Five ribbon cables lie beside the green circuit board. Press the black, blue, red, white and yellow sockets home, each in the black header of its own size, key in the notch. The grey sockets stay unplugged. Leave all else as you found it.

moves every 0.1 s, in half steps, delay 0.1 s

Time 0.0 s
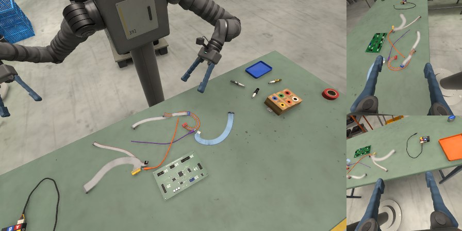C555 R336621348540567437411511456124e319631453 L510636381445563445451529582124e574630487

hold
R502500499495498503500
R504500498489494508460
R513500495480490513460
R522502491471484518460
R536504488467480520466
R545504483466478520500
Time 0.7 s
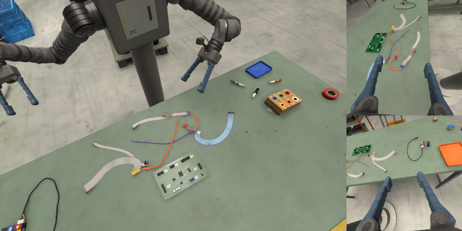C555 R338621348539563433413501451068e321634455 L510636381445563445451529582124e574630487

R556506482466476520500
R563506478466472518500
R571510476468470517500
R575510474470468516500e533538485
R579512474470468516500e530534480
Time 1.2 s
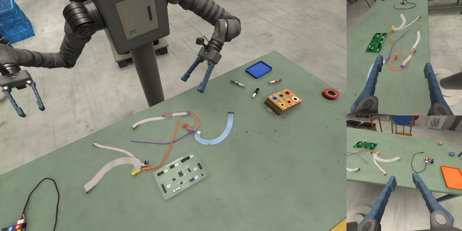C555 R350623343544552426425475438050e329643455 L510636381445563445451529582124e574630487

R584512474472466515500e523528474
R588514474474464516500e512520471
R590514473477462517500e504512464
R590516473480460517500e495504457
R592516472482460517500
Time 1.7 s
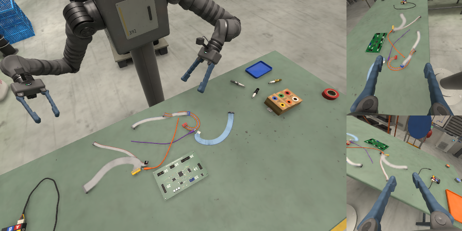C555 R368625338557543430447454429050e333648450 L510636381445563445451529582124e574630487

R592518474484458517500
R594518473486458516500
R592520474488460520500
R592520474491460521500
R592520474492460523500
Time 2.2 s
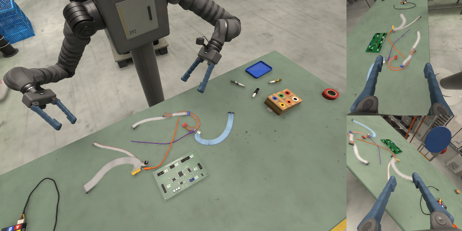C555 R387629332570544444477440424050e329646437 L510636381445563445451529582124e574630487

R590522473492460523500
R590522473492460524500e481456395
R588522474493462526500
R587522472494462528500
R584524474494464528500
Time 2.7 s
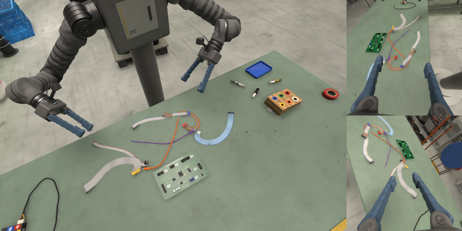C555 R407634326576554463510434425050e323637416 L510636381445563445451529582124e574630487

R582524475494464531500
R578524477494466531500
R574524477494468531500
R565524477494472531500e531424396
R559522478494474531500e550460406
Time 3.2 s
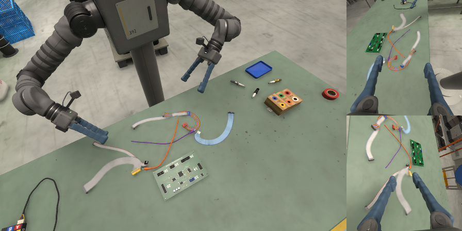C555 R423639321571568479541437434050e323619390 L510636381445563445451529582124e574630487

R559522478494474531500e571492413
R561522479492474531500
R563524478491472534500
R562524476489472535500
R559524478487472536500
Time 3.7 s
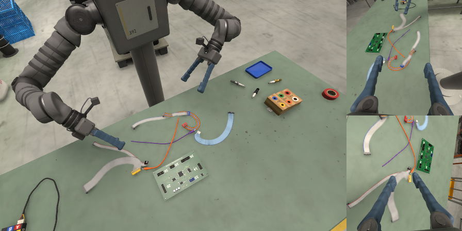C555 R437644316555583489569448449050e337614370 L510636380445563445451529582124e574630487

R556526477487474536500
R552526479486476537500
R550526478486476537500
R546526480484476538500
R541528483481476537500
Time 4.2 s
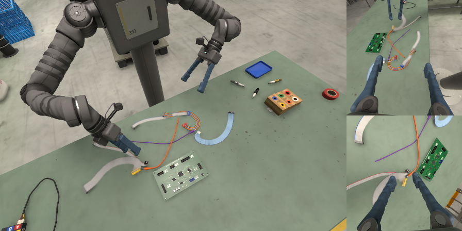C555 R448649311535593490587464467050e357611356 L510636381445563445451529582124e574630487

R536528483481476537500e576468464
R532530483478478536500e569460468
R526530484478478536500e564456471
R519530485477478534500e556456477
R511526487479480529500e544460481
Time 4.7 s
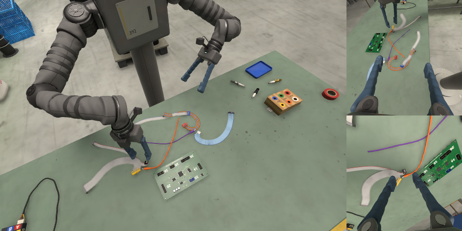C555 R457656307509598480599489488050e373604348 L510636381445563445451529582124e574630487

R506522490483484523500e532466488
Re519478492
R501506497
hold
R500502500500500500500
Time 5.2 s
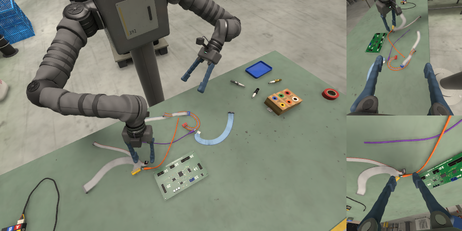C555 R458660305496595470600504499050e380598346 L510636381445563445451529582124e574630487

hold
hold
hold
R499520498502496499472e496502502
R498540496504492498500e492506502
R497550495504490498500e490510503
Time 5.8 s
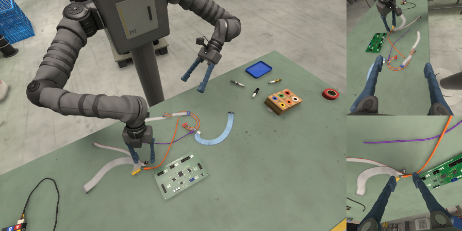C555 R458662305497595470600504500050e380598346 L510636381445563445451529582124e574630487

R498546496503492496500
R500536500
R500528500
R500516500
hold
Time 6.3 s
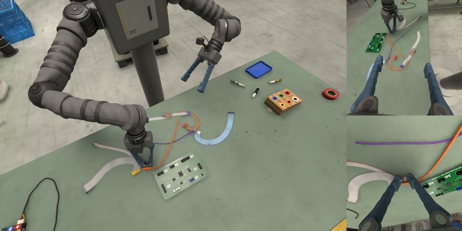C555 R458671305499596472600502504022e379601346 L510636381445563445451529582124e574630487

hold
R500504500500500500488
hold
hold
hold
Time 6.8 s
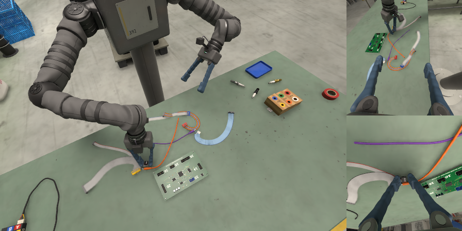C555 R458671305500596471600501504022e378601346 L510636381445563445451529582124e574630487

hold
hold
hold
R500502500501500502495
hold
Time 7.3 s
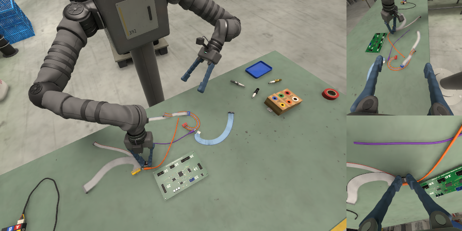C555 R458671305500596471600501504014e378601346 L510636381445563445451529582124e574630487

hold
hold
R503496501498510496500
R506490503499522494500
R512484505500534491500e509486495
R517484507500544487500e515488494
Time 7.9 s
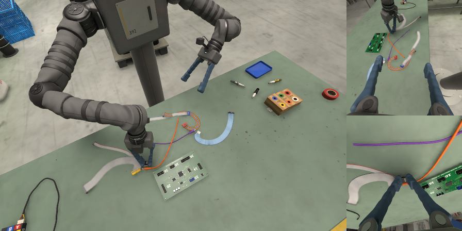C555 R459671305499596471600500499014e379601346 L510636381445563445451529582124e574630487

R514490506500572479500e512488496
R509496504500598470500e506494499
R503500501499618464500e502500499
R500500500498626462500e500498500
R500500500500628462500e498504501
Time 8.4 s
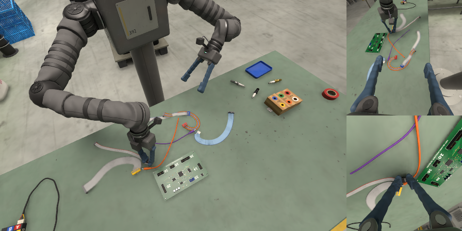C555 R461669306499596472588488455014e381599346 L510636381445563445451529582124e574630487

R500500500500628462500e500502500
R500500500500628462500e500498500
R500500500498630462500
R500500500498630462500e500500500
R500500500498630462500e500502500
